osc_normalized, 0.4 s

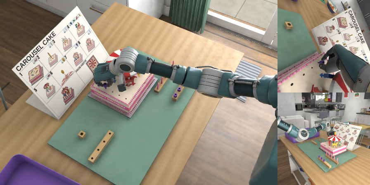R 737 -113 116, 11 -18 -98, 87 50 0, 4, tips 16 33 125, 16 59 126, 7 44 66, -10 42 59, -22 40 54. Base. Camera 225 450 1143, 29 -48 -82, -86 -52 0

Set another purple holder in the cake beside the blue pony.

[0.001, 0.000, -0.032, 0.000, 0.000, 0.000, 1.00, 0.000, 0.000, 0.000, 0.000, 0.000, 0.000, 0.000, 0.000, 0.000, 0.000, 0.000, 0.000, 0.000, 0.000, 0.000, 0.000, 0.000, 0.000]
